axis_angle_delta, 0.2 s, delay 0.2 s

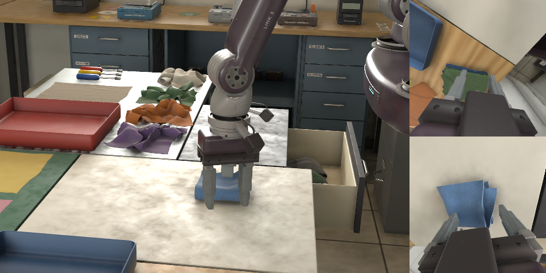R 444 -101 852, -1 14 -99, 1 -99 -14, 94. L 412 330 973, 0 0 -100, -94 -35 0, 50. Base. Camera 328 1336 1456, 11 -93 -34, -99 -13 2

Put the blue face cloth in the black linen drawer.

right position: -0.1 -0.1 -1.9; rotation: -0.98 -0.17 -0.05 1.8
left position: 0.0 0.0 0.0
